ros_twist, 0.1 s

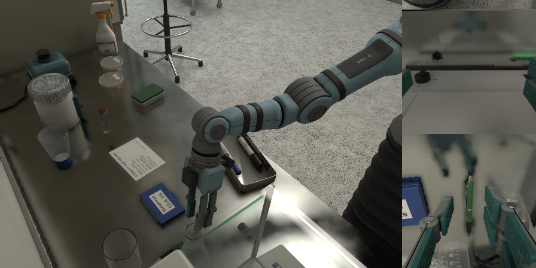R 590 -309 59, 27 17 -95, -3 98 17, 36. L 337 321 214, 0 0 -100, 0 100 0, 120. Camera 844 28 698, -45 -58 -67, -80 61 1

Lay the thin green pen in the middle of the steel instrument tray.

right_twist: {linear: {x: 0.036, y: 0.016, z: -0.011}, angular: {x: 0.00, y: 0.00, z: 0.00}}
right_gripper: {position: 0.018}
left_twist: {linear: {x: 0.000, y: 0.000, z: 0.000}, angular: {x: 0.00, y: 0.00, z: 0.00}}
left_gripper: {position: 0.120}
